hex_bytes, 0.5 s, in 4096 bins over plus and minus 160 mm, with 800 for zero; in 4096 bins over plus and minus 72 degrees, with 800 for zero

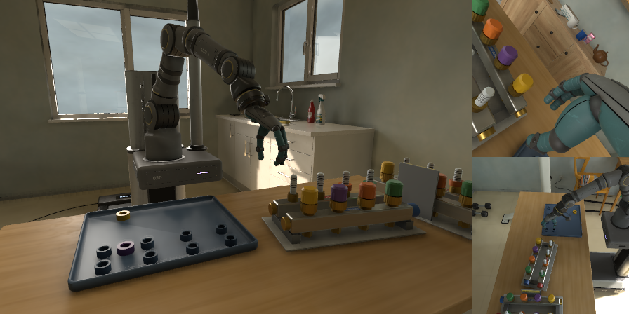R 75 130 596, 0 100 -1, 56 -1 -83, 47, tips 13 10 104, 20 69 106, 6 69 105. Base. Camera 307, 0 21 98, 100 0 0

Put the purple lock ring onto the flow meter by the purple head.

2846868D77FC8007C86A1800800800800800800800800800800800800
